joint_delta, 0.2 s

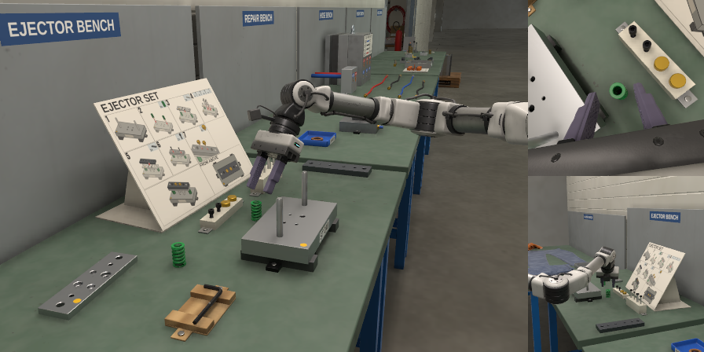R joints 39 80 -77 98 -84 71 -20, 781 204 75, 9 58 -81, 97 -23 -6, 45. Torso joints 614. Base. Camera 214 1009 435, 54 -78 -32, -83 -56 -2

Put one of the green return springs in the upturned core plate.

R508458517463549516323500
